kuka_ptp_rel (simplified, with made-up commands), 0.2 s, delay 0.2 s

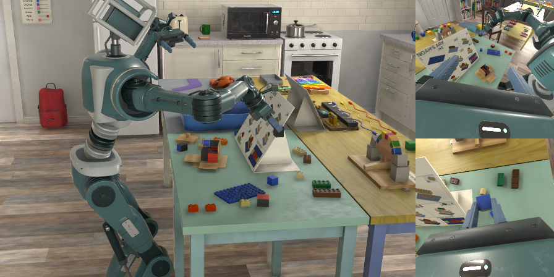R joints 99 68 -96 115 -121 68 62, 536 -323 222, 64 -9 -77, -14 -99 -1, 29. L joints 45 58 5 113 -55 88 -28, 372 236 437, 21 -91 -36, -98 -19 -9, 110. Torso joints 386. Base. Camera -398 -1901 797, 37 87 -32, 92 -38 1

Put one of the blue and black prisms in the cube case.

R: PTP_REL {A1 0.13, A2 0.03, A3 0.06, A4 0.35, A5 -0.08, A6 0.29, A7 0.22}
R: GRIP(22.7)
L: PTP_REL {A1 -0.43, A2 0.12, A3 0.59, A4 0.11, A5 0.23, A6 0.09, A7 -0.07}
SET_base({forward -7.8, left 6.7, turn_left -0.62})
